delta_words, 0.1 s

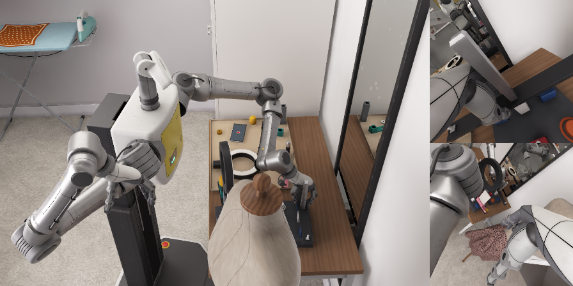R -280 945 844, -8 97 -21, 88 17 45, 104, tips 9 -10 133, 25 112 135, 7 113 135, -11 113 131. L 308 1385 1216, -2 100 -9, -100 -1 3, 29, tips 15 -26 134, 25 -72 136, 7 -72 135, -11 -47 60. Base. Camera 1515, -2 65 76, 100 4 0

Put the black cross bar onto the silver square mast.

R right 0t500500500i500500500m500500500r500500500 L left 1 down 6 near 1 tipaway 0 close 15t505455481i497526490m499520491r500501500 B500500500
